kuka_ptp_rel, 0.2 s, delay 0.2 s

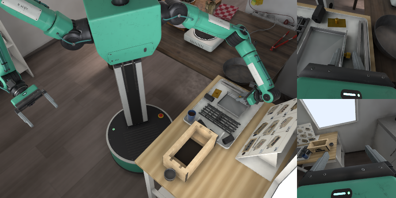R joints -1 143 -57 136 74 51 -162, 392 -435 428, 78 49 -40, 53 -85 -1, 110. L joints 14 61 -36 64 86 -107 18, 322 590 26, -64 -35 -68, -48 88 0, 36. Torso joints 803. Base. Camera 1096 -146 1242, -61 13 -78, 29 96 -6

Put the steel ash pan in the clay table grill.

L: PTP_REL {A1 -0.17, A2 0.50, A3 0.27, A4 0.88, A5 0.41, A6 -0.30, A7 0.52}
L: GRIP(0.0)
